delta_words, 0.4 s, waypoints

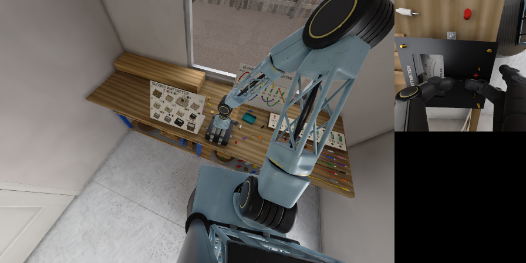R 161 829 478, 0 100 0, -38 0 -93, 20, tips 0 -26 158, 30 95 176, 0 18 160, -30 94 176. Base. Camera 1663, 0 87 49, 100 0 0

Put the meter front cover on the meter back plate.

R down 3 tipaway 1 close 14t500511494i500500500m500482490r500500500 B500500500
